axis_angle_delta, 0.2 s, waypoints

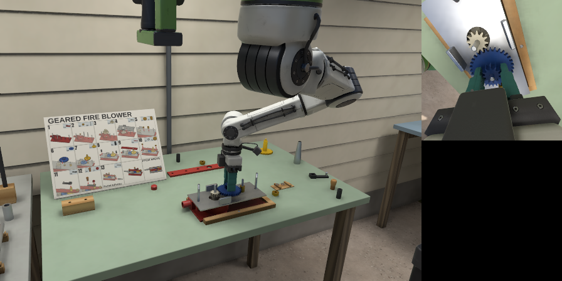R 708 -164 81, -1 0 -100, 96 -28 -1, 33. Base. Camera -158 402 609, 82 -46 -33, -48 -88 4

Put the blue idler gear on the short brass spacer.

position: 0.0 0.0 -0.6; rotation: 0.07 -1.00 -0.01 0.1; gripper: 2.2
base: 0.0 0.0 0.0
